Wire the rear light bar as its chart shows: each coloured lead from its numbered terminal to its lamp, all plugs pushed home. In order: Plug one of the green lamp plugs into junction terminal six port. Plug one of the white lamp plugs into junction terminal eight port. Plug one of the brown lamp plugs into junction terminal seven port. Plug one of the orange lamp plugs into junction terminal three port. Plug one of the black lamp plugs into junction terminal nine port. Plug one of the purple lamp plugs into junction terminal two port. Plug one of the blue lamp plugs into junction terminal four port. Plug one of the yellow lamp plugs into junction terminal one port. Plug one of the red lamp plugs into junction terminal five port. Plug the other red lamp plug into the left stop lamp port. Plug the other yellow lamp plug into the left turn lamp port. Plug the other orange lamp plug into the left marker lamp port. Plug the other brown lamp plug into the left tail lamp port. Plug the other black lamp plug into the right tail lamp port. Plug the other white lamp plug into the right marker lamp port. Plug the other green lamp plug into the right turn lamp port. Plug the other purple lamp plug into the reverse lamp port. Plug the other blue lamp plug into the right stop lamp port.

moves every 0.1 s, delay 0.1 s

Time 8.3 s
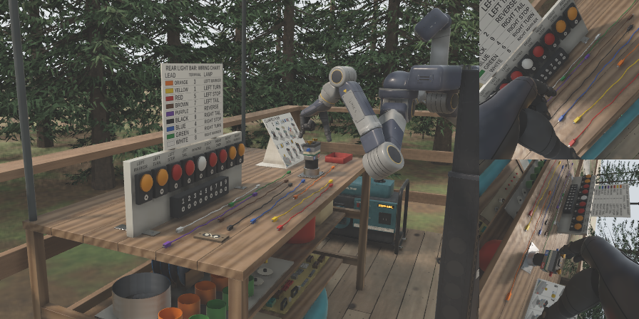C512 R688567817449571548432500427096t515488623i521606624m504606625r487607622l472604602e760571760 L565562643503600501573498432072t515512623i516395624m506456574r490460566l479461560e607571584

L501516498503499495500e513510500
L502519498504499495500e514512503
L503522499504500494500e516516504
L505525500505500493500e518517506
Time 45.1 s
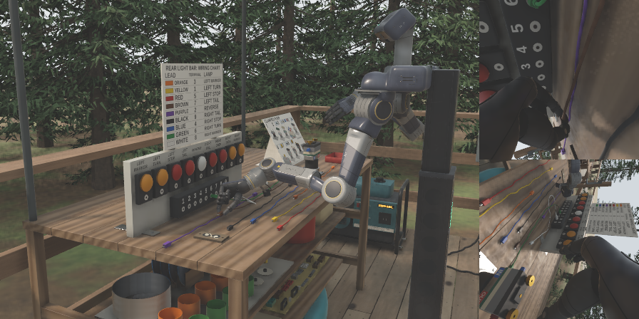C512 R616567812437571533454500411096t515488623i521606624m504606625r487607622l472604602e701571776 L485627648457560433580492441003t515465623i516441625m507455564r490458557l478458552e583602614

L503481505492523491500t501494499i501506499m499500500e494492484
L504486511491523492500t501496499i501505499e490491486
L505490516491523492500t501494499i501506498m500500499l500500499
L506494519491523492500t501493498i501508497r499500499
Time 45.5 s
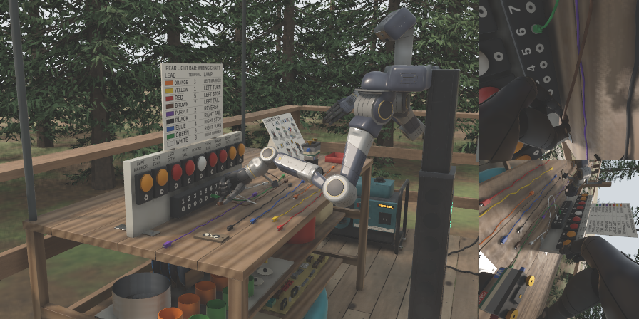C512 R616567812437571533454500411096t515488623i521606624m504606625r487607622l472604602e701571776 L486621653444558442557476421002t516465624i516441625m506455564r490458557l478459552e579599607

L507495521491524493500t501492498i501509497
L507497522491524495500t501490497i501510497m500500499r500499499
L507499523492524496500t501488496i501511496
L508500526493525496500
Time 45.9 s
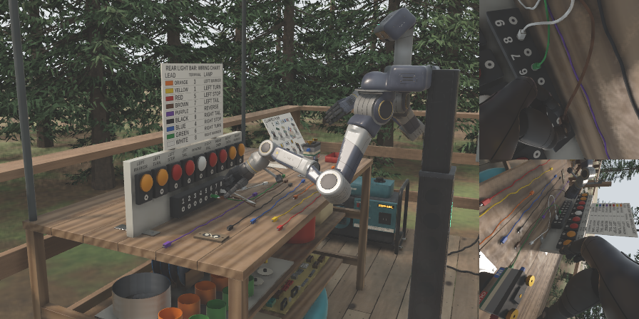C512 R616567812437571533454500411096t515488623i521606624m504606625r487607622l472604602e701571776 L488619664429557459519459411002t516465624i516442625m507455563r490457556l478459551e573594604

L508500529495525497500t501487496i502512496
L508500533498525499500
L508502537502526500500
L507506539507525499500
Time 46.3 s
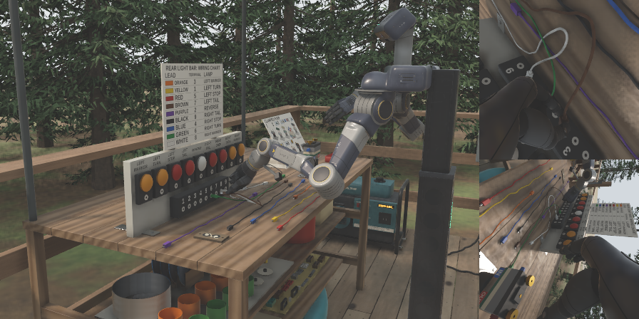C512 R616567812437571533454500411096t515488623i521606624m504606625r487607622l472604602e701571776 L491620680419557486483455412001t515464624i516442625m507455563r490457556l478459551e567589603

L504510539511523498500e489492501
L498516533513519497500e490493504
L491519524513514497500e491495508
L488514516508507498500
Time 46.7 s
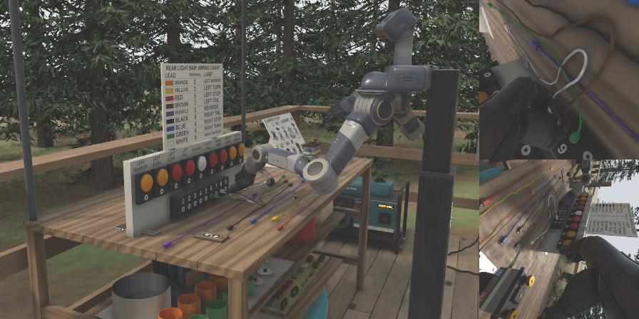C512 R616567812437571533454500411096t515488623i521606624m504606625r487607622l472604602e701571776 L491626697422560519457471415001t515464624i516442625m507455563r490457556l478459551e563586605

L488507509503502499500
L494502504t502490497i502511496
Lt501494498i501506498
Lt500495499m500500501
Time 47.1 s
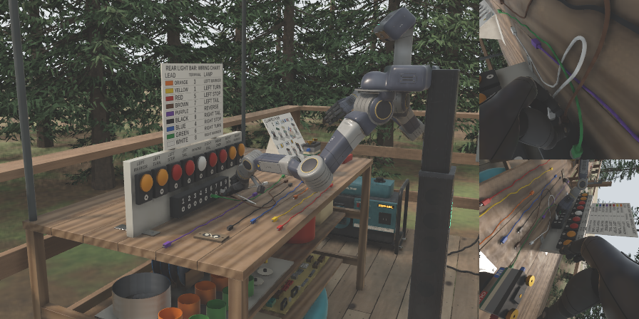C512 R616567812437571533454500411096t515488623i521606624m504606625r487607622l472604602e701571776 L487628699423560522455474415001t516465624i516442625m507455563r490457556l478459551e561585607

Lt500495499r500501501l501500501
L500500499m500500502
L496500501
L493499503501499500500
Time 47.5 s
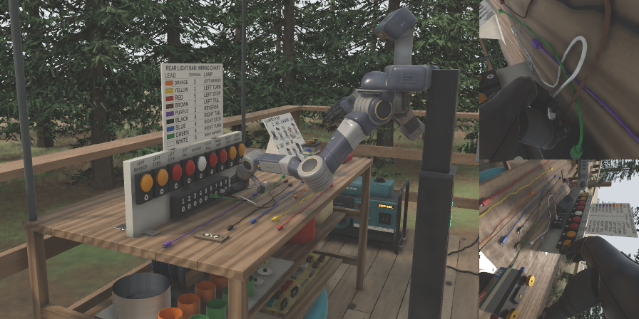C512 R616567812437571533454500411096t515488623i521606624m504606625r487607622l472604602e701571776 L486628700423560522455474415002t515466624i516442625m507455564r490458557l478459552e560585608

L492499503
L493499502
L496499501
hold
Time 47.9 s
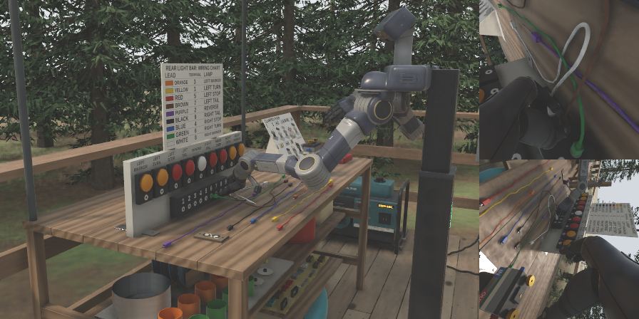C512 R616567812437571533454500411096t515488623i521606624m504606625r487607622l472604602e701571776 L484628701423560522456475414002t516466624i516442625m507455565r490458557l479459552e559584610

L500499499500500501500t500493498
L500499499t500494498i501505499
hold
Lt500493498i501507498
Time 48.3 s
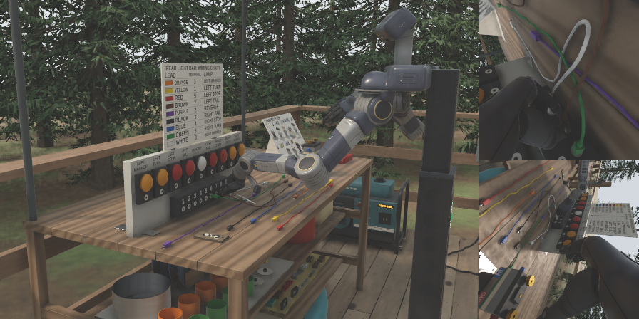C512 R616567812437571533454500411096t515488623i521606624m504606625r487607622l472604602e701571776 L484628701423559522456474414002t516465624i516441625m507455565r490458557l479459552e559584610

Lt500489497i501513496
L499499499t500487496i502514495m500500499
L498499500r499499499l500500499
L496499500t501483494i503516494
